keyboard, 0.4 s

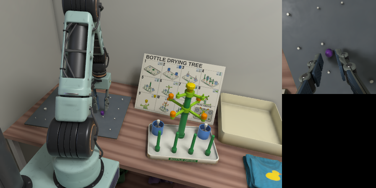R -162 686 869, 1 100 -1, -100 1 9, 30. Base. Camera 747, 3 57 82, 100 -5 0

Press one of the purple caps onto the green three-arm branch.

> d1 f22
